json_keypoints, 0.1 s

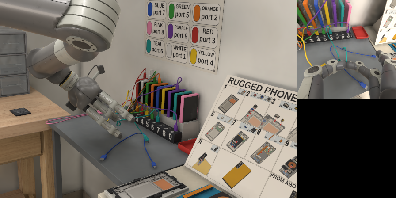R 532 -161 100, 57 -50 -65, -60 -80 9, 0, tips 0 -12 158, 30 95 176, 0 8 160, -30 95 176. Base. Camera -263 -810 473, 80 53 -29, 56 -83 4
{"arm": {"points": [463.7, -101.1, 178.4, 537.8, -153.0, 99.0, 525.8, -168.9, 100.7], "thumb": [0.0, -12.2, 157.8], "index": [30.3, 94.5, 176.0], "middle": [0.0, 7.7, 159.8], "ring": [-30.3, 94.8, 176.3]}, "base": [0.0, 0.0, 0.000]}

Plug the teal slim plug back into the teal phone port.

{"arm": {"points": [473.3, -86.8, 179.3, 538.0, -147.4, 97.8, 523.8, -161.4, 99.3], "thumb": [0.0, -8.4, 155.7], "index": [30.3, 94.3, 175.9], "middle": [0.0, 0.0, 156.1], "ring": [-30.3, 94.6, 176.3]}}
